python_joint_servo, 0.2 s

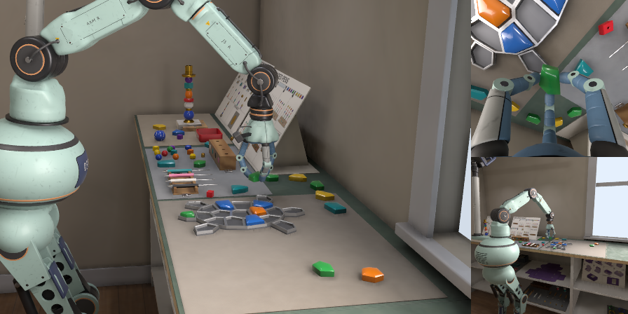R joints 16 50 80 2 46 -118, 560 -165 871, -1 1 -100, -18 98 1, 34, tips 0 -25 147, 22 13 147, -22 13 146. Torso joints 308. Base. Camera 277 -1790 1362, 13 96 -26, 99 -13 2
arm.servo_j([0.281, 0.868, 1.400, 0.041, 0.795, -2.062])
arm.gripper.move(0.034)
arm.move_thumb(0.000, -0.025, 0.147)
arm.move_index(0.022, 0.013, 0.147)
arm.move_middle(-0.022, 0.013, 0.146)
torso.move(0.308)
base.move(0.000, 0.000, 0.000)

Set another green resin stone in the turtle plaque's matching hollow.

arm.servo_j([0.305, 0.901, 1.351, 0.042, 0.807, -2.428])
arm.gripper.move(0.019)
arm.move_thumb(0.000, -0.019, 0.145)
arm.move_index(0.014, 0.008, 0.144)
arm.move_middle(-0.014, 0.009, 0.143)
